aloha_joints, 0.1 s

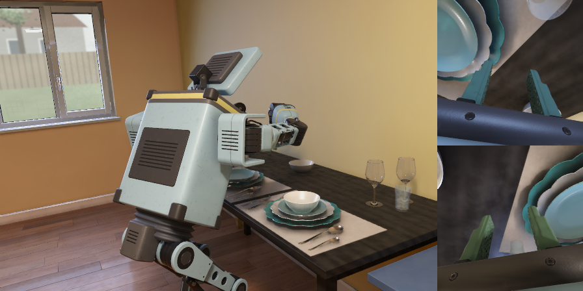R joints 113 6 -67 57 -101 95 138, 634 -21 158, 1 20 -98, -100 0 -1, 46. L joints 130 24 -102 66 -71 79 131, 635 143 158, 0 -19 -98, 100 1 0, 46. Torso joints 361. Base. Camera -921 -929 566, 76 62 -21, 62 -78 -7
[2.263, 0.420, -1.775, 1.159, -1.237, 1.379, 2.281, 0.42, 1.966, 0.111, -1.174, 0.988, -1.770, 1.657, 2.405, 0.42, 0.361, 0.000, 0.000, 0.000]

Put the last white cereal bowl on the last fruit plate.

[2.265, 0.423, -1.775, 1.168, -1.238, 1.378, 2.286, 0.42, 1.966, 0.116, -1.173, 0.998, -1.769, 1.659, 2.410, 0.42, 0.361, 0.057, 0.004, -0.086]
